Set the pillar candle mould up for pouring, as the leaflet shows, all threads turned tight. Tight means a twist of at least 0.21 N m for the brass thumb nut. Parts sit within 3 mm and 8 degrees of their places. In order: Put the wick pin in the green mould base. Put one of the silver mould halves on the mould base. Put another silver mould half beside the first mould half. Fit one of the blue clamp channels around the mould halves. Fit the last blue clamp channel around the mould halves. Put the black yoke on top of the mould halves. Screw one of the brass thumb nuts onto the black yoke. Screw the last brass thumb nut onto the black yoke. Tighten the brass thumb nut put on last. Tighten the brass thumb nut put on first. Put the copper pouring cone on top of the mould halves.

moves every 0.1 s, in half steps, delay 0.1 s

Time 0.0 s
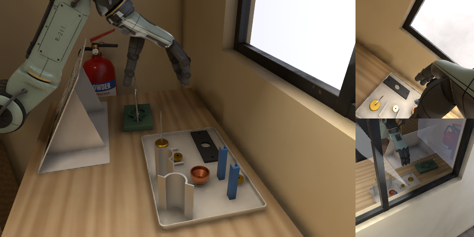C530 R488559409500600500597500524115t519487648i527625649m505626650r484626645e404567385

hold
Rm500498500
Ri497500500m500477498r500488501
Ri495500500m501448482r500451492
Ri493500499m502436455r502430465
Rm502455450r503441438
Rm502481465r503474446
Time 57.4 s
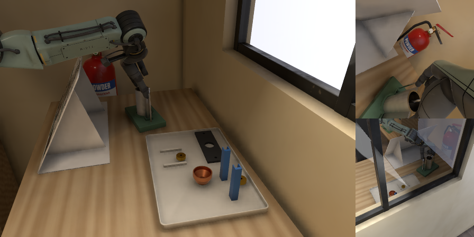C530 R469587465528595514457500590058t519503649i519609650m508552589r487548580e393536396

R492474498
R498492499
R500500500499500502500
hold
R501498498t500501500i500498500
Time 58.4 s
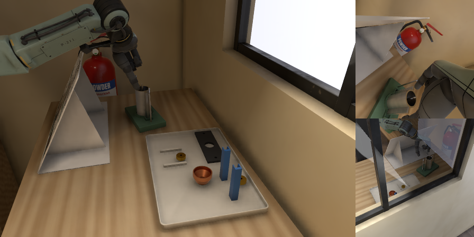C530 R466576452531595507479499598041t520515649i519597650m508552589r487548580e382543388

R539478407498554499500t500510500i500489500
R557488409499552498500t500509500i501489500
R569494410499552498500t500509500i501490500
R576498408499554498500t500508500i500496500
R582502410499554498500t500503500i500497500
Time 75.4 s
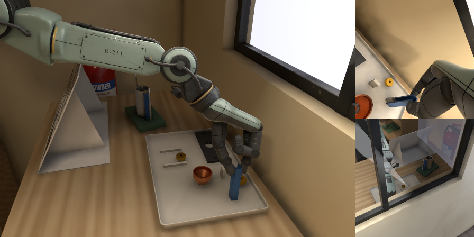C530 R535596368507593463598500519001t520541648i522570650m508552579r487549571e420514375

R498472501t502512497m500501498r500501498
R498468499
R498468501500498500500m500501499r500502499
R488472511499482502500
R478474523499464502500
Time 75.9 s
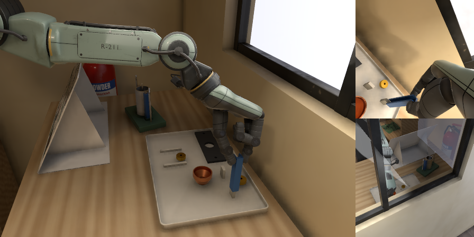C530 R535588369508593464598500521002t520541648i522570650m509554576r487551568e415520375

R472476529500456500500
R461486540500450500500
R448496555500442500500
R440504565502436501500
R437506571502434501500
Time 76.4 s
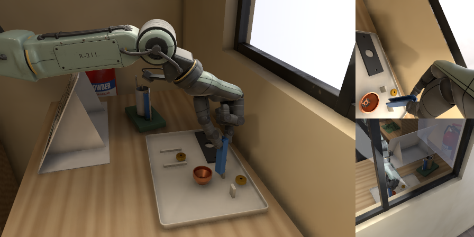C530 R524584381525592471577500564002t520541648i522570650m509554576r487552568e403532373

R434508574501430502500
R430508579501426502500
R429508583501422502500
R429508583501422502500
R432508578501426502500
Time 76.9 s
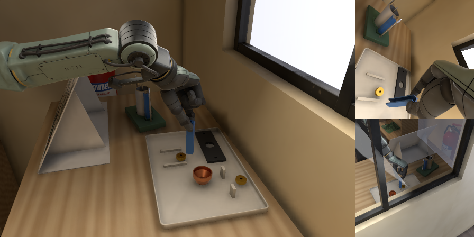C530 R506586404538592493517501599002t520541648i522570650m509554576r487552568e398535374

R438508571501430502500
R448516561501432502500
R459530550501434504500
R472536535501448504500
R487530515501474502500
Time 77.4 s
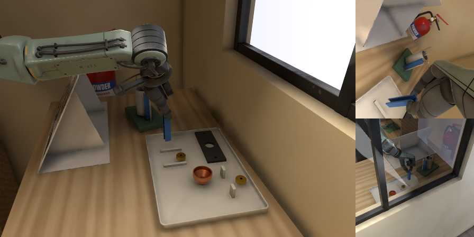C530 R492591422534592517454501589002t520541648i522570650m509554576r487552568e406529379

R495518503
R498506499
hold
hold
hold
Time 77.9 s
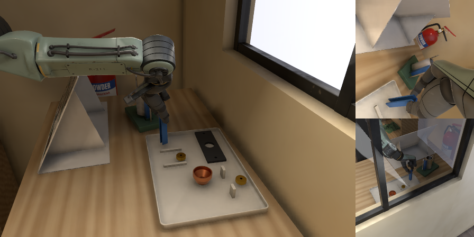C530 R490594423532593520449500586002t520541648i522570650m509554576r487552568e407528379

R502504501501502502500
R502508499503506503500
R501508498
R500508500
R500506500
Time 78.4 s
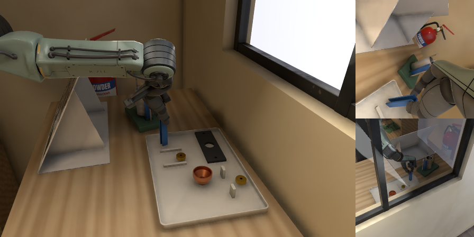C530 R491596423531593520451498587002t520541648i522570650m509554576r487552568e408528378

R500504500
Rt503512496
hold
hold
Rt501506498i501494498
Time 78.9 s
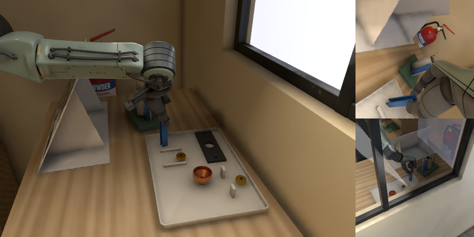C530 R491597423532593520451498587002t521541648i522570650m509554576r487552568e408527378

Rt499500500i500499500
Ri500501500
Rt500499500
Ri500501500
Rt500499500
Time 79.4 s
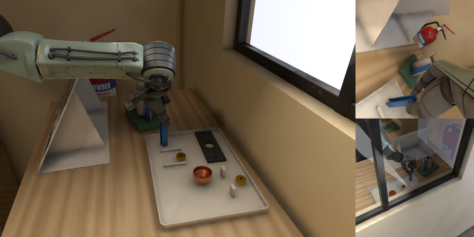C530 R491597423532593520451498587005t520539648i522572650m509554576r487552568e408527378

Rt500495500i499505500m500500501r500500501
R500498500t500493500i499508499m500501504r500498505
Rt500495500m500500506r500499506
Ri499503500m499499509r500499506
Rr500499506
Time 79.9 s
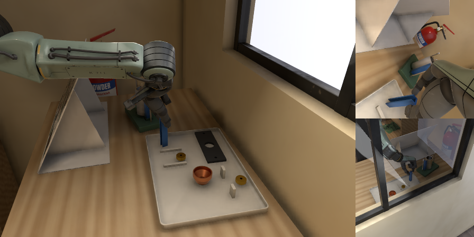C530 R491596423532593520451498587015t520533648i521580650m508553583r487550574e408528378

Rm500500503r500498505
Rm500500503r500499504
hold
Rr500500501
Rm500500502
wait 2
R500490500i500501500
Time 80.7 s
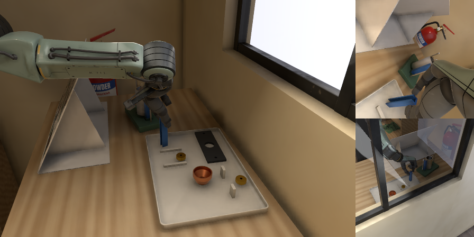C530 R491596423532593520451498587015t520532648i520580650m508553589r487548580e408528378

R500478500
R500468500
R500466500500506500500
R509478505501532504500
R517492512502560507500
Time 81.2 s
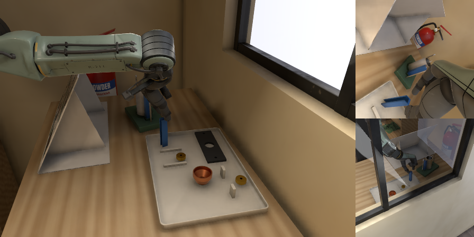C530 R491590423532593518456498590015t520532648i521580650m508553590r487548580e404530378

R519498512502562507500
R516498509501550504500
R515498507501546502500
R515500507501546502500
R516500509501550504500
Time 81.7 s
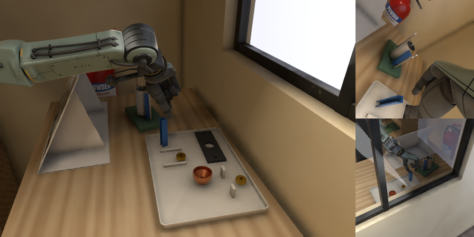C530 R496589425532595502506495600015t520532648i521581650m508553590r487548580e395537380

R518498510503554505500
R518498510503556505500
R516498509501556504500
R513498506501558502500
R511498505501558502500
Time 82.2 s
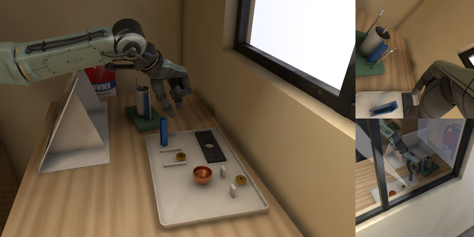C530 R500589427524597489556496583015t520532648i521581650m508553590r487548580e390540384

R507500504503556503500
R505498504503554503500
R504498501501554502500
R502498501502556501500
R498500499504558501500
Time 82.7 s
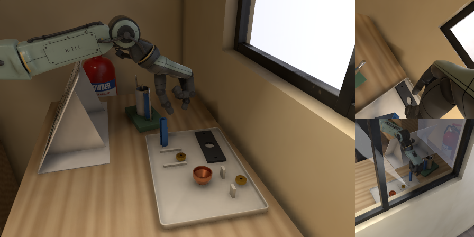C530 R502588427512598483591496542015t520532648i521581650m508553590r487548580e389539390

R496498499504558501500
R492498498504558501500
R490498497504556501500
R487500494504556501500
R485500493504556499500
